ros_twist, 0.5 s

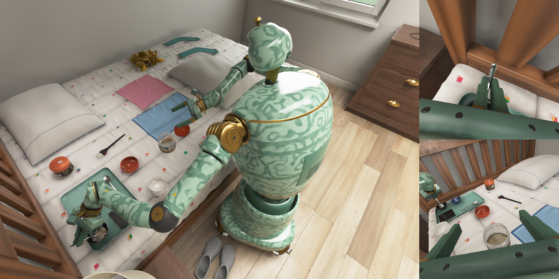R 502 213 211, 35 88 -32, 93 -37 0, 110. L 298 805 95, -23 70 -68, 95 31 0, 7. Base. Camera -158 587 923, 48 -44 -76, -65 -76 2

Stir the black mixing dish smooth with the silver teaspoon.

right_twist: {linear: {x: 0.000, y: 0.000, z: 0.000}, angular: {x: 0.00, y: 0.00, z: 0.00}}
right_gripper: {position: 0.110}
left_twist: {linear: {x: 0.016, y: 0.001, z: -0.013}, angular: {x: -0.19, y: -0.04, z: -0.36}}
left_gripper: {position: 0.000}
cmd_vel: {linear: {x: 0.000, y: 0.000}, angular: {z: 0.000}}
